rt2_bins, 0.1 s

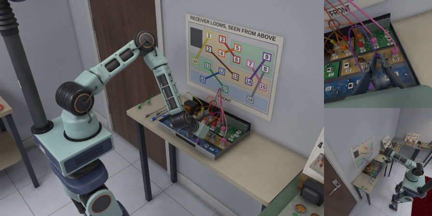R 574 -200 48, 72 0 -70, 0 -100 0, 15. Base. Camera -343 -969 991, 53 65 -55, 75 -66 -6

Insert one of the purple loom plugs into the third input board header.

0 127 128 129 128 128 128 200 128 128 128
